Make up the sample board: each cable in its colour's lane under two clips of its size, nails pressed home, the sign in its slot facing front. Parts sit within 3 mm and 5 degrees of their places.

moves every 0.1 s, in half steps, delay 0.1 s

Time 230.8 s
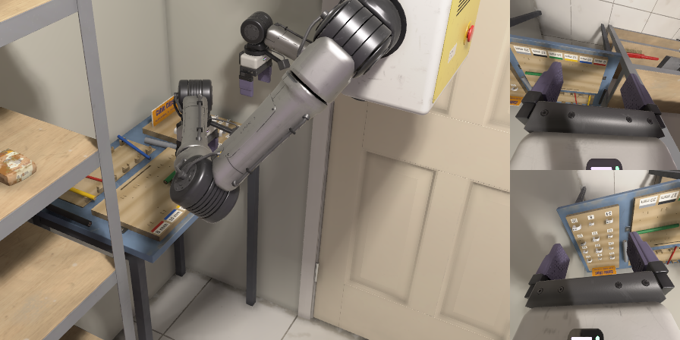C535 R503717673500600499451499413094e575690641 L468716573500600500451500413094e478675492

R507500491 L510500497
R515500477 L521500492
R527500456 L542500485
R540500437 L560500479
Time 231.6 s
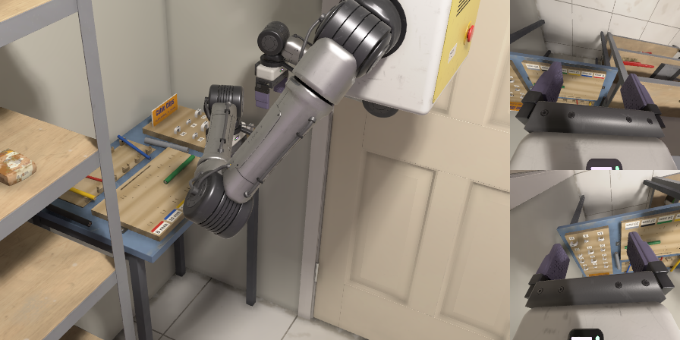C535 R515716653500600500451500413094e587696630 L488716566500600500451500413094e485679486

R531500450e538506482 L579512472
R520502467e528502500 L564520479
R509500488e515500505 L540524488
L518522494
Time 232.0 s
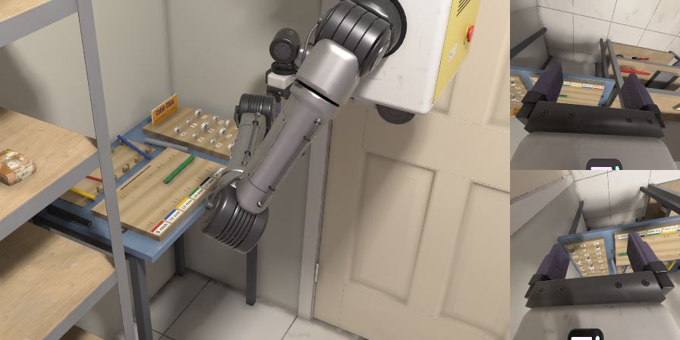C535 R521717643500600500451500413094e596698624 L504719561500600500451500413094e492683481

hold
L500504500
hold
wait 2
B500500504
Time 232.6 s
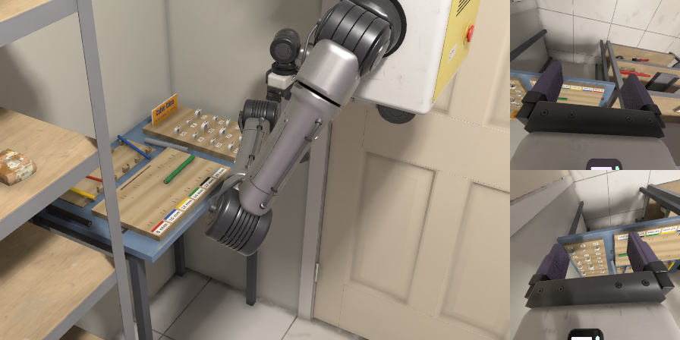C535 R521716643500600500451500413094e596698625 L505722560500600500451500413094e494684480

B501500511
B502500520
B502500529
B503500537
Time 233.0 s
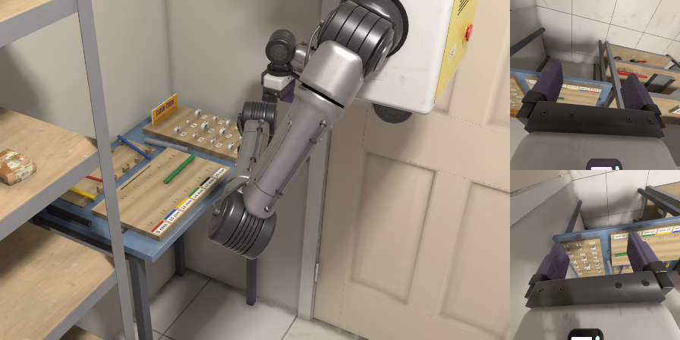C535 R517716641500600500454500411094e593698625 L504722558500600500454500411094e496684477

B504500545
B504500552
B505499558
B505499564
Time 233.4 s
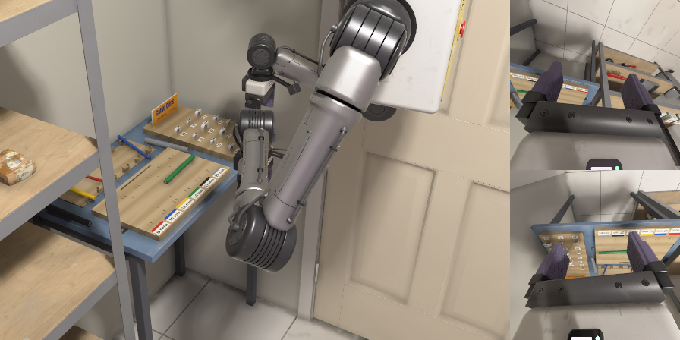C535 R504716632500600500467500406094e582698627 L502721548500600500467500406094e504683468

B506499569
B506499574
B507498577
B507497581
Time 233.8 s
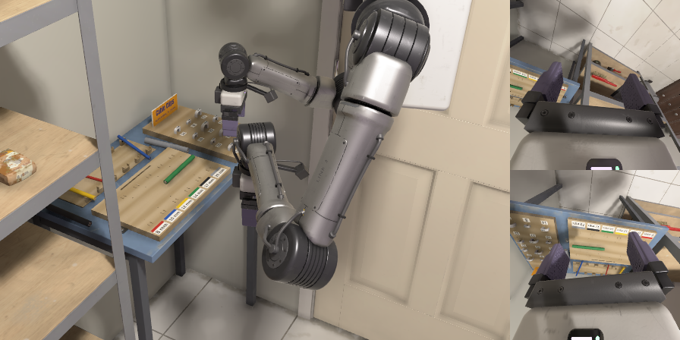C535 R486716617500600500487500401094e565698628 L502722534500600500487500401094e520683457

B507497583
B507497585
B507496585
B506495584
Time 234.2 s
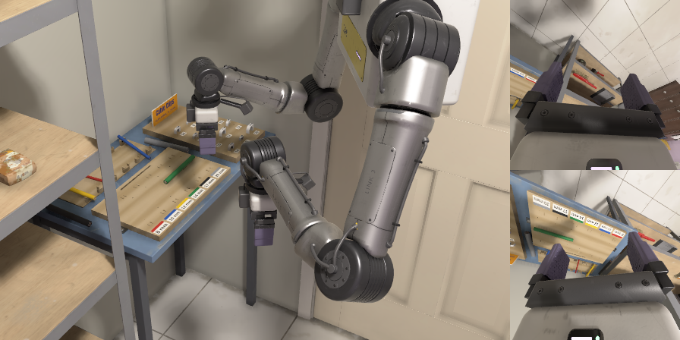C535 R470717595500600500512500401094e544698625 L506721518500600500512500401094e542683448

B506495583
B506496581
B505495578
B504495574
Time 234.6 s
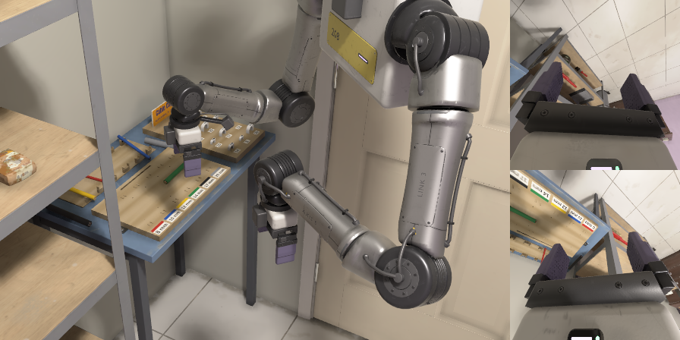C535 R461716571500600500536500407094e525698618 L514721505500600500536500407094e566683446

B504495569
B503496564
B503496558
B502496552
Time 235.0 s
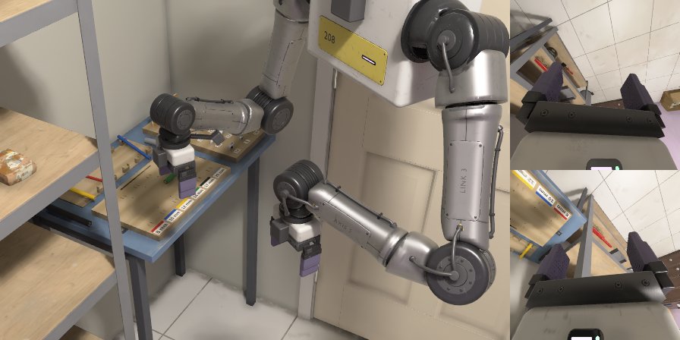C535 R458716550500600500554500416094e510698609 L523722497500600500554500416094e587683449

B501497545
B501498537
B501498529
B501498521
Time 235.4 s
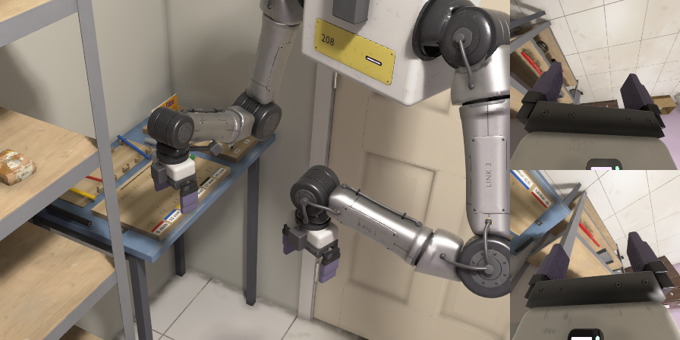C535 R458717537500600500564500423094e503698601 L530722492500600500564500423094e600684453

B501499512
hold
hold
hold
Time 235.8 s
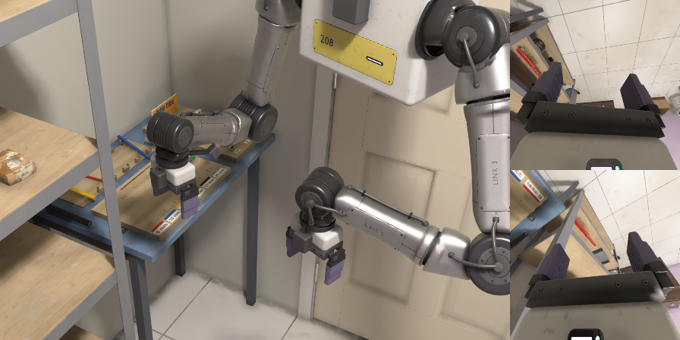C535 R458716534500600500566500425094e500698599 L532722492500600500566500425094e604683455

hold
hold
R500502500 L500502500
R500512500e500512500 L500512500e500512500
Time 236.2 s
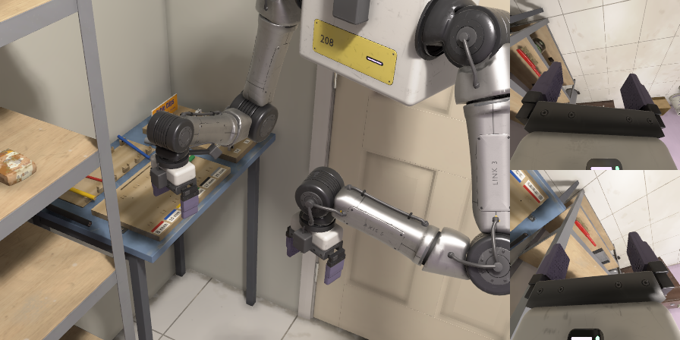C535 R458716534500600500566500425094e500698599 L531722492500600500566500425094e604684455

R500528500e500528500 L500528500e500528500
R501542502e500540500 L500542500e500540500
R500552500e502544503 L500552500e501544502
R500550500e501544502 L500550500e501544502
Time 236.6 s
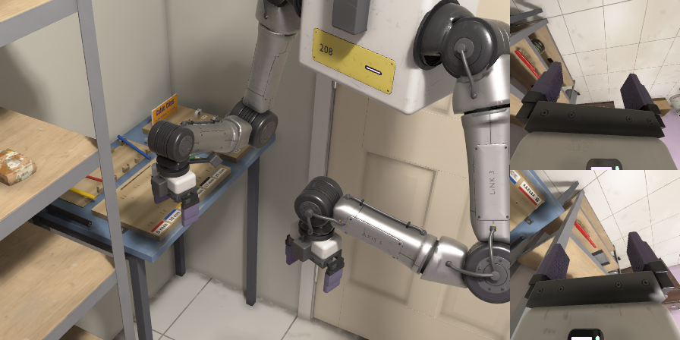C535 R459723534500600500566500425094e500703599 L531728492500600500566500425094e604688455

R500544500e500544500 L500544500e501544502
R500542500e500542500 L500542500e500542500
R500542500e500542500 L500542500e500542500
R500540500e500542500 L500540500e500542500
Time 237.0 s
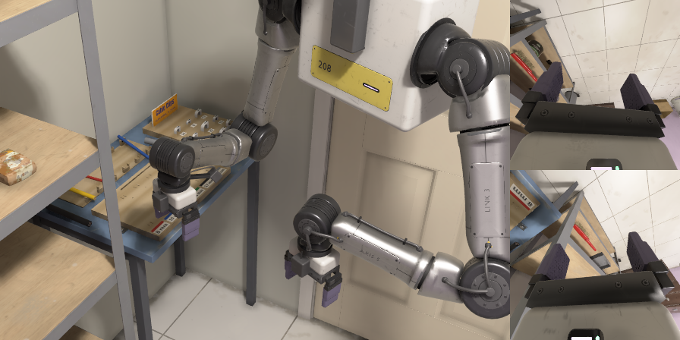C535 R458733534500600500566500425094e501712599 L531739492500600500566500425094e604698455

R500530500e498542497 L500530500e498540497
Re498526497 L500514500e498526497
hold
hold
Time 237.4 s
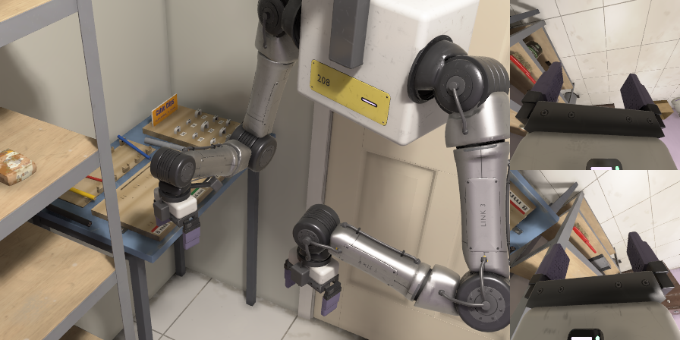C535 R459738534500600500566500425094e500720599 L532743492500600500566500425094e604706455

hold
hold
R499502510500506500460
R498502520500516500460e504500519
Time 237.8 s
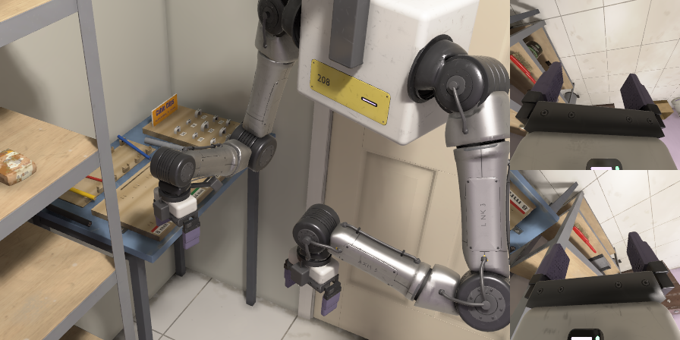C535 R458738534500600500566500425094e500720599 L531743492500600500566500425094e604705455

R497500541500532500460e508500533
R493500560500544500500e517500541
R491500575500556500460e531500545
R490500582500564500460e540500541
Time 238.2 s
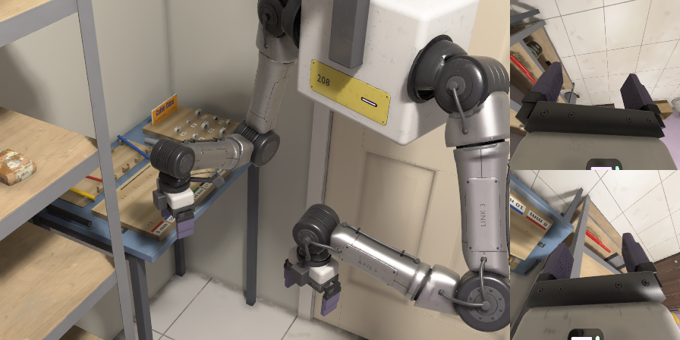C535 R457738544500600500544499410074e503720605 L531743492500600500566500425094e604706455

R491500587500566500462e547500537
R492502588500566500500
R489502588500566500500
R489500588502566499500
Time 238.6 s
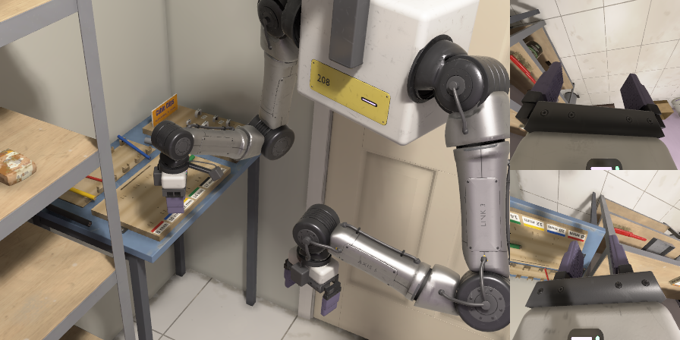C535 R455738563500600499497499400038e512720613 L531743492500600500566500425094e604705455

R491500587503566501500
R491500587501568502500
R491502587500568500500
R489502588502566499500
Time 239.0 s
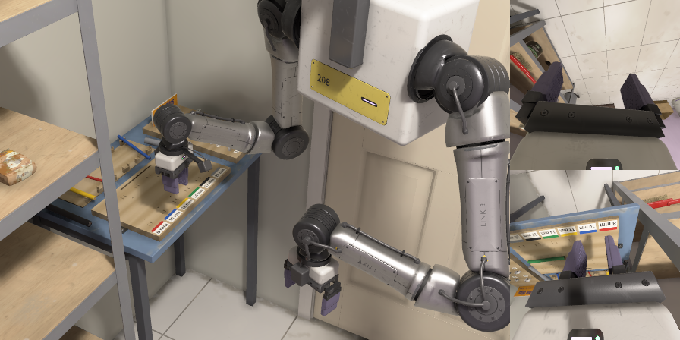C535 R453738581500600499450499414032e522720614 L531743492500600500566500425094e604705455

R489502588502566499500
R491502587501566502500
R491506587501566502500
R489510588502566499500e499502491
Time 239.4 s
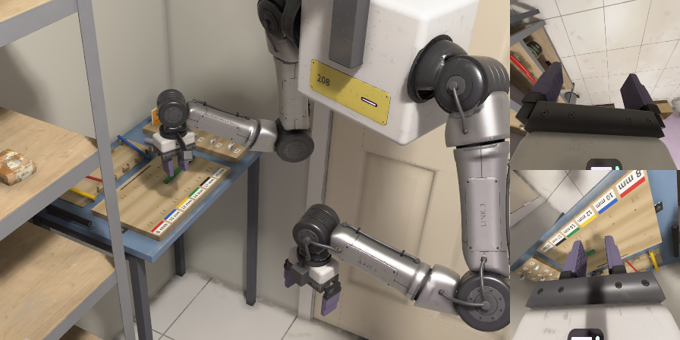C535 R451739600500600499415499447032e527720611 L531743492500600500566500425094e604705455

R488514586502566499500
R488518586500566500500
R490524585501566502500
R490534585503566501500
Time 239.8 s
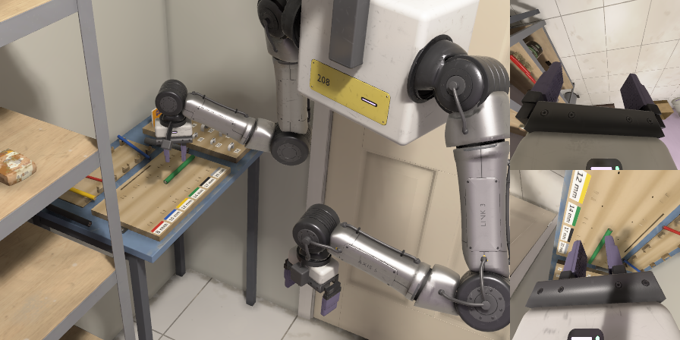C535 R449742619500600499400500494032e526721608 L531743492500600500566500425094e604705455

R489550583502564499500
R489564576500558500500
R491572556501542502500
R495572535503526501500e493500500
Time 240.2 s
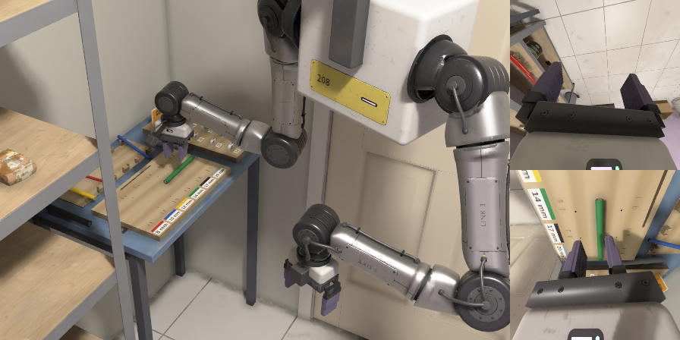C535 R447753636500600499407501538032e522721605 L531743492500600500566500425094e604705455

R497556515502512499500
R499536505500504500500
R498516501
hold
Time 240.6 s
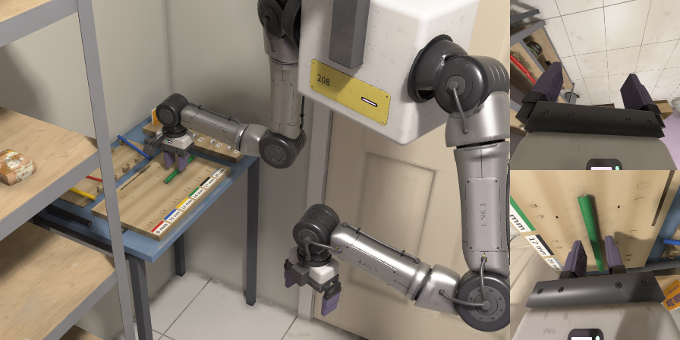C535 R447764639501600500411501546032e520721605 L531743492500600500566500425094e604705455

R499500498
hold
hold
hold
R499512498
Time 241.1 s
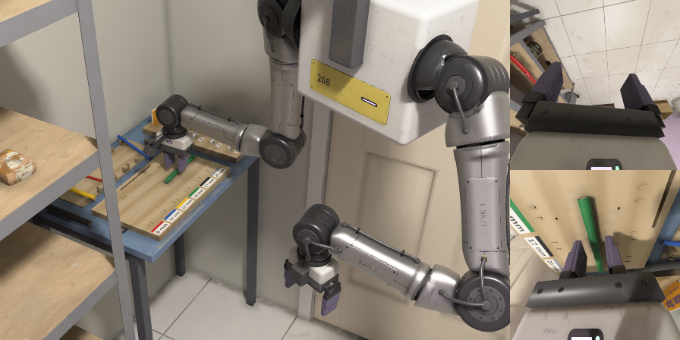C535 R446764639500600500411500546032e520721605 L531743492500600500566500425094e604705455

R501524497
R501526497
R502520499501500502468
R500510500
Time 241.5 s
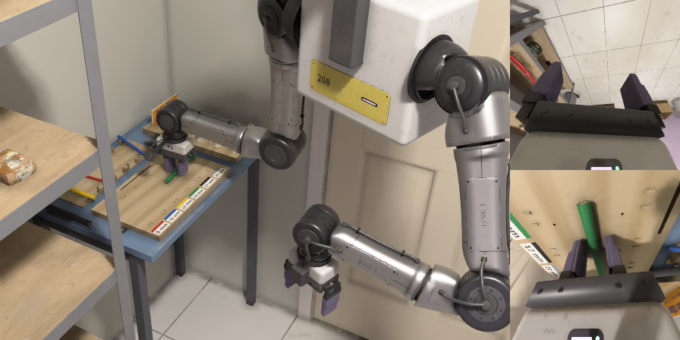C535 R447768638500600500411500546032e520721604 L531743492500600500566500425094e604705455

hold
hold
hold
hold
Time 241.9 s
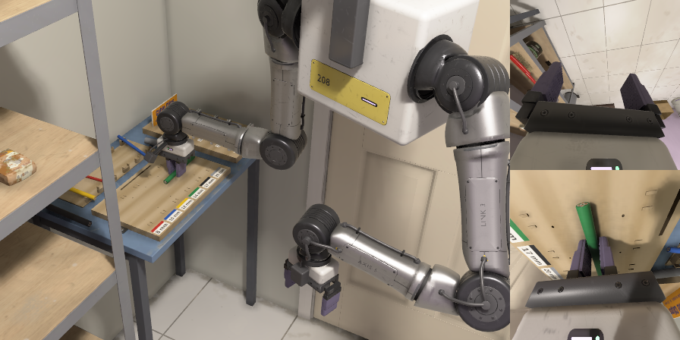C535 R447769638500600500411500546013e521721604 L531743492500600500566500425094e604705455

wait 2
R500498500
R500490500
R499482498500496500500
R497480495500482500500
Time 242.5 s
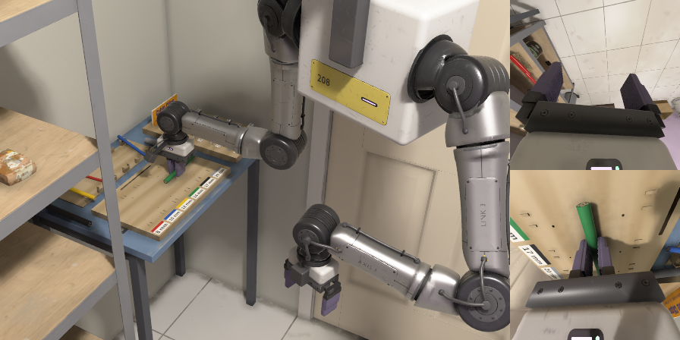C535 R447768638500600500411500546012e521721604 L531743492500600500566500425094e604705455

R497484490500466500500
R497490488499452498500
R495492484499442498500
R494496482500438500500
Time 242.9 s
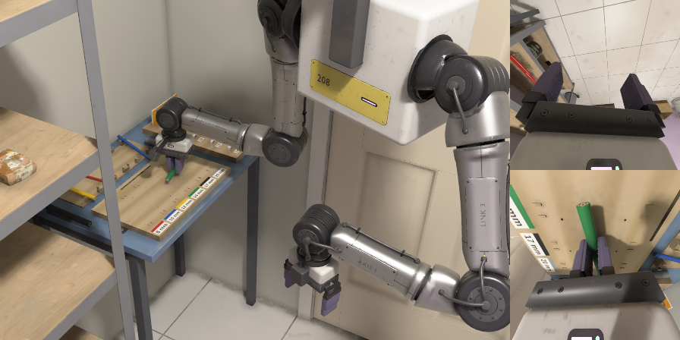C535 R446765636500600500403500525012e523721607 L531743492500600500566500425094e604705455

R493498481500436500500
R495500480500436500500
R495500480500436500500
R494500482500436500500e506486550
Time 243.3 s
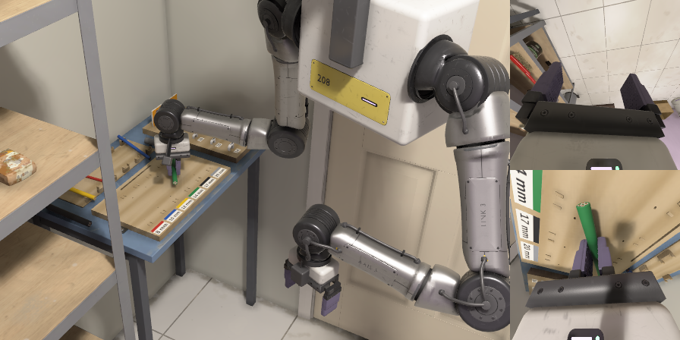C535 R445764632500600500402500478012e525719616 L531743492500600500566500425094e604705455

R494500482499436498500
R494500482499436498500
R495502480500438500500
R496506481498444501500
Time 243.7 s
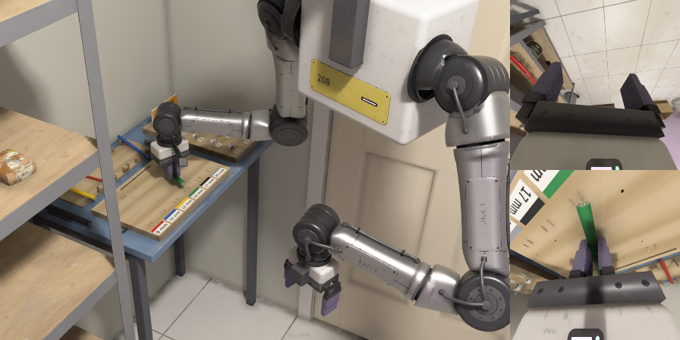C535 R444765629500600500423501436012e525716626 L531743492500600500566500425094e604705455

R496508486498454501500
R498512492500468500500
R499514494500484500500
R499510498500494500500
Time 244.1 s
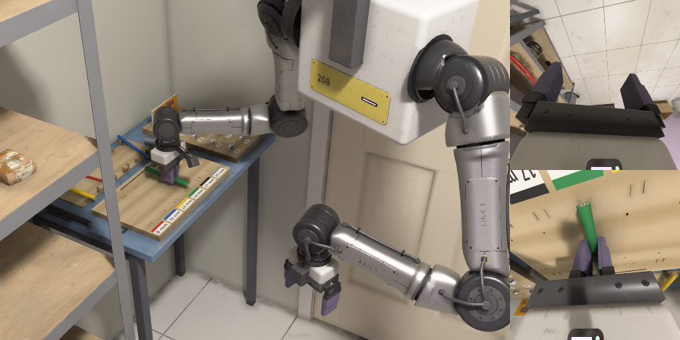C535 R443766626500600500449500414012e525714632 L531743492500600500566500425094e604705455

hold
hold
hold
R502504499
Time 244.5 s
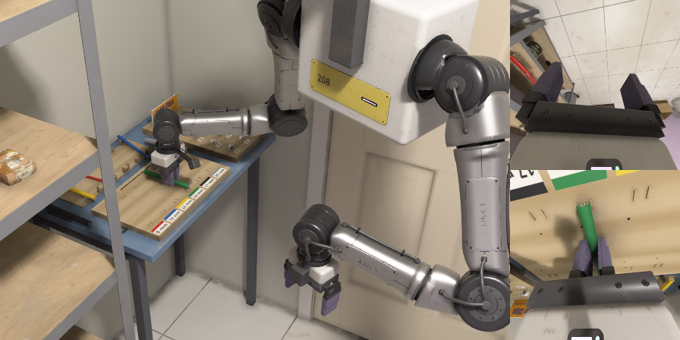C535 R443768625500600500452500412012e524714632 L531743492500600500566500425094e604705455

R501508497500500500515
hold
hold
hold
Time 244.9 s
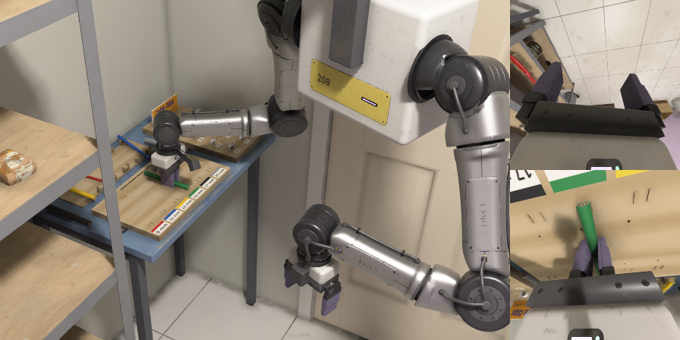C535 R443769625500600500452500412012e524714632 L531743492500600500566500425094e604705455

hold
hold
R500498500
R501490502
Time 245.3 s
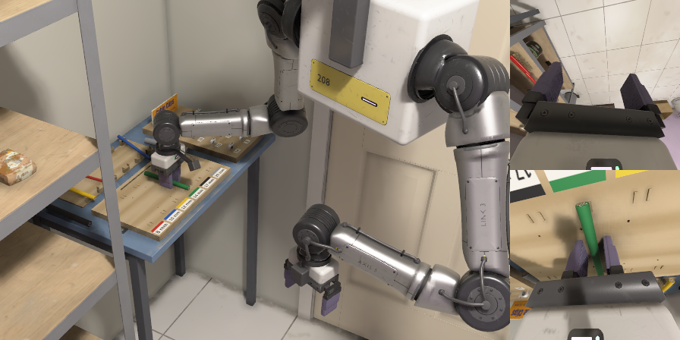C535 R443769625500600500452500412027e524714632 L531743492500600500566500425094e604705455

R498480501
R483470503
R462466506500498500500
R433474509500496500500
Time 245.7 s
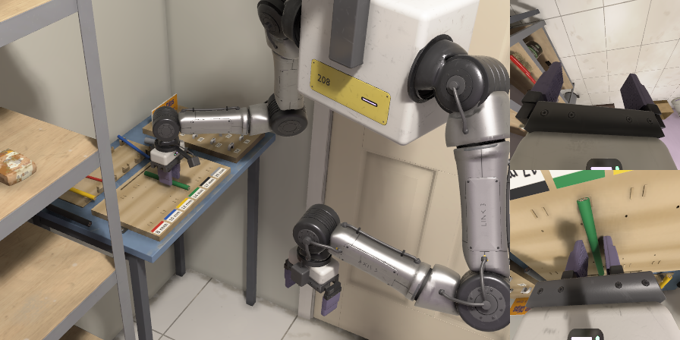C535 R442765625500600500452500412027e523714633 L532743492500600500566500425094e604705455

R413488514500496500500
R401496514500496500500
R398498516500494500500
R398498516500494500500
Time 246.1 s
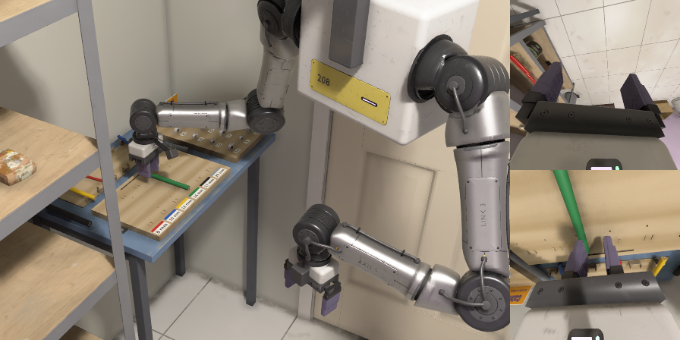C535 R425761628500600500454500411027e507713634 L531743492500600500566500425094e604705455

R399498518500496500500
R398500516500496500500
R400502515500494500500
R410508513501494502500
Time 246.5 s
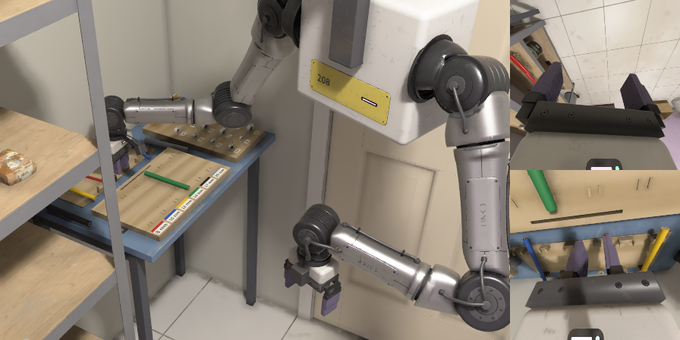C535 R404761631501600500458500409027e485707632 L531743492500600500566500425094e604705455

R428514512
R456520507
R479520503
R496514500500498500500
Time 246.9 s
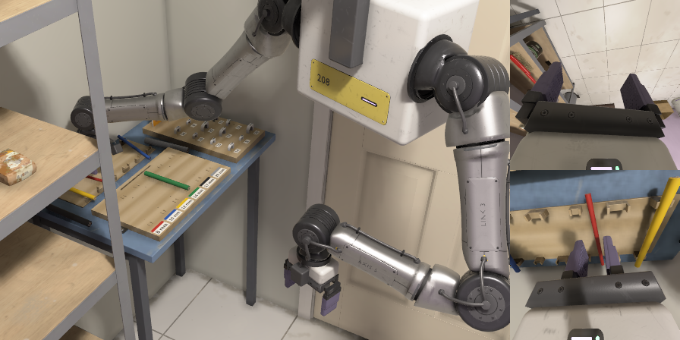C535 R388764634500600500460500408027e468700628 L531743492500600500566500425094e604705455

hold
hold
hold
R507502496
R510506494
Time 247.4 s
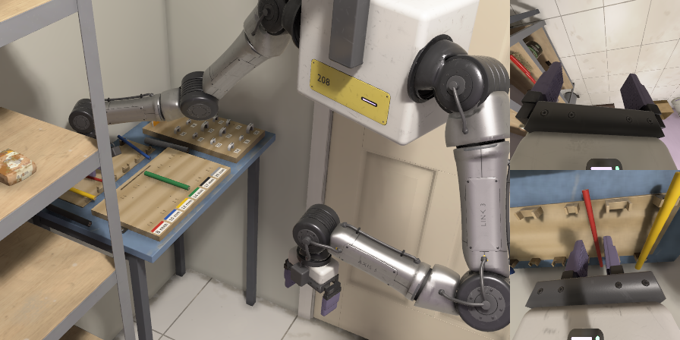C535 R387766634500600500461500408027e466699627 L531743492500600500566500425094e604705455

R510520494
R504530495
R501530497
R500520500
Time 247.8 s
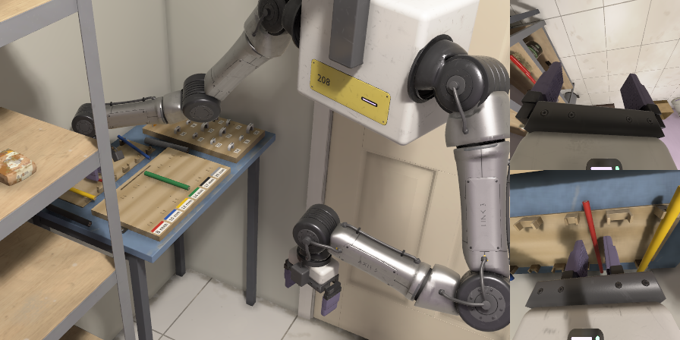C535 R389769633500600500461500408027e467700626 L531743492500600500566500425094e604705455

R501510502
hold
hold
R500500500500500500472
